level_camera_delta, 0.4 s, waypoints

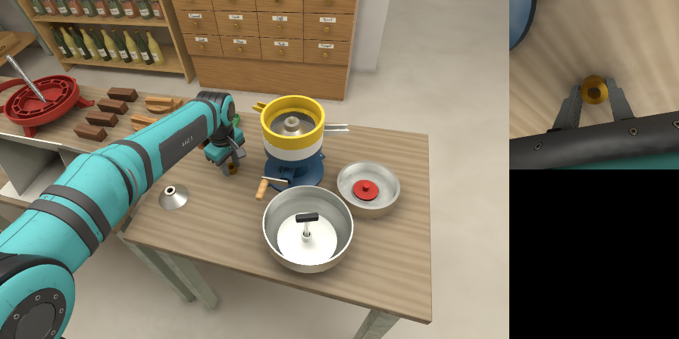R -156 706 582, 0 100 0, -64 0 -77, 34. Camera 721, -9 78 62, 99 12 0

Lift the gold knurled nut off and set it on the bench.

R500500500500500500516
